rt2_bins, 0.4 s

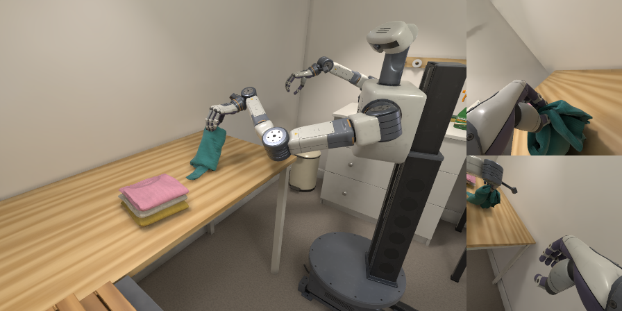R 465 -344 1028, 35 15 -93, 85 37 38, 27, tips 15 26 124, 21 67 125, 4 68 126, -12 68 122, -27 70 109. L 711 185 943, 32 39 -87, -54 -67 -50, 3, tips 15 -35 125, 21 -54 127, 3 -53 126, -12 -48 121, -28 -49 109. Base. Camera 207 1147 1315, 34 -84 -42, -92 -38 1

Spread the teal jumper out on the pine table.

0 127 124 126 128 128 126 185 128 128 128 128 128 128 128 128 128 128 128 128 128 128 128 116 92 96 130 127 128 255 128 128 128 128 128 128 128 128 128 128 128 128 128 128 128 128 128 128
